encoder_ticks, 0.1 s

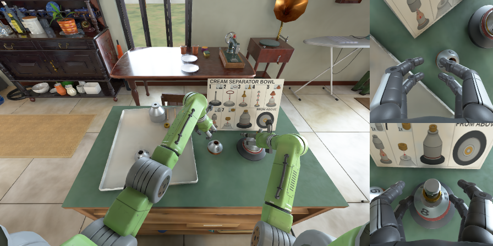R joints 26 -21 65 70 46 -88 88, 594 -360 90, 70 2 -71, 4 -100 1, 107, tips 19 -62 147, 18 62 147, -18 46 149, -18 -47 149. L joints -26 22 61 22 42 -105 109, 621 -110 101, 22 -27 -94, -66 -75 6, 30, tips 18 23 146, 18 -23 147, -18 -23 147, -18 23 147. Torso joints 725. Base. Camera 114 -3 694, 70 0 -72, 0 -100 0
2349,1806,2789,2847,2573,1047,3054,107,19,-62,147,18,62,147,-18,46,149,-18,-47,149,1751,2301,2743,2299,2521,857,3291,30,18,23,146,18,-23,147,-18,-23,147,-18,23,147,725,0,0,2048

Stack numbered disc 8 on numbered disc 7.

2349,1807,2788,2846,2573,1048,3053,109,19,-63,147,18,63,147,-18,55,149,-18,-57,148,1839,2256,2760,2321,2587,871,3205,30,18,23,146,18,-24,147,-18,-23,147,-18,23,147,725,0,0,2048
